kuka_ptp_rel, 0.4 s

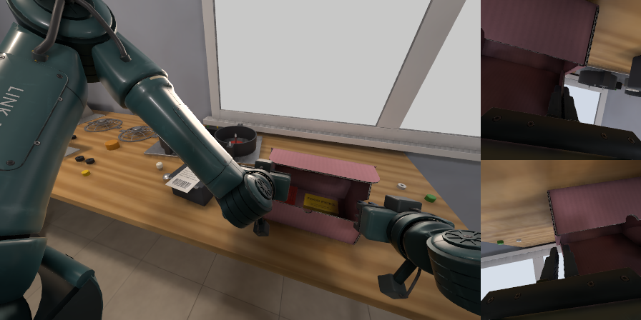R joints 122 42 -127 141 -151 71 110, 455 -130 903, 86 13 -50, -15 99 0, 10. L joints 130 18 -133 133 -144 77 134, 481 92 918, 92 1 -40, -2 100 -2, 2. Torso joints 249. Base. Head 21 33. Camera 112 32 1197, 78 30 -55, 35 -94 0

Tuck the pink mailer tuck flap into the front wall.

R: PTP_REL {A1 1.59, A2 11.89, A3 3.59, A4 -2.31, A5 13.79, A6 -14.72, A7 -24.64}
R: GRIP(0.4)
L: PTP_REL {A1 0.02, A2 0.05, A3 -0.02, A4 0.02, A5 -0.02, A6 -0.03, A7 0.00}
L: GRIP(0.0)
